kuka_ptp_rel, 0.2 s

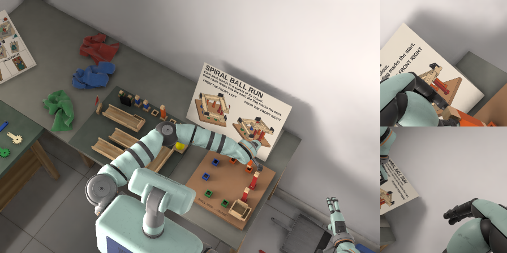R joints 3 63 47 106 126 -78 -6, 457 -463 1042, 49 29 -82, 71 41 57, 81, tips 13 -10 103, 18 89 104, 3 90 105. L joints 107 14 -85 67 86 -87 107, 594 -118 893, -1 1 -100, -100 1 1, 5, tips 13 -25 104, 13 -49 105, 6 -38 53. Torso joints 176. Base. Camera -203 -299 2501, 42 25 -87, 53 -85 1

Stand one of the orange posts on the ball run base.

R: PTP_REL {A1 -0.02, A2 0.06, A3 0.08, A4 0.05, A5 0.04, A6 0.00, A7 0.07}
L: PTP_REL {A1 -0.99, A2 -1.49, A3 -1.28, A4 -1.21, A5 -1.50, A6 1.58, A7 0.43}
L: GRIP(0.0)
